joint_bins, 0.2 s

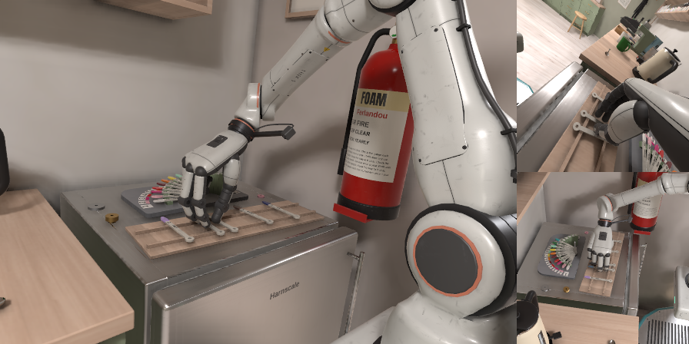R joints 9 20 104 15 84 -144, 548 51 38, 0 1 -100, -4 100 1, 12, tips 21 50 177, 33 83 178, 9 83 178, -14 57 94, -30 55 85. Torso joints 432. Base. Camera -49 430 321, 74 -63 -24, -62 -78 11

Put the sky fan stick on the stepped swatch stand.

128 128 128 128 128 128 24 128 128 128 128 128 128 128 128 128 128 128 128 128 128 128 128 128 128 128
